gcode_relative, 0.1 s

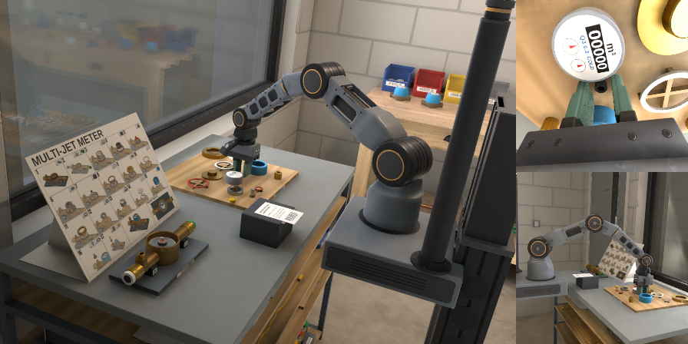R 578 -223 32, 0 0 -100, 100 -9 0, 26. Base. Camera -25 1240 694, 32 -87 -38, -92 -39 10

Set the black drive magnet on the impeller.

G91 G1 X-0.6 Y0.5 Z-1.6
